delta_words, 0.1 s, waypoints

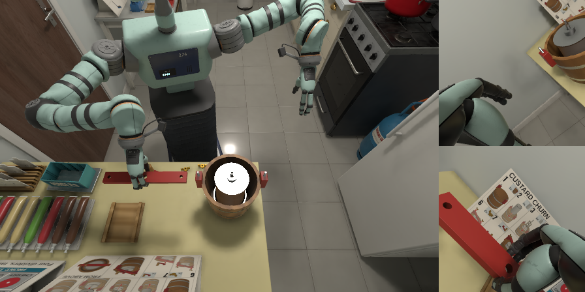R -227 568 253, -1 100 0, -1 0 -100, 29, tips 12 18 104, 18 59 105, 3 60 105. L 258 513 500, 0 100 -1, -8 1 100, 81, tips 13 10 103, 18 -89 104, 3 -90 105. Base. Camera 1608, -1 84 54, 100 2 0

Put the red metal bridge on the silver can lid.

R right 60 up 17 away 5 tipright 1 close 15t501518495i499487496m500494498 L right 0 tipaway 0 B500499500
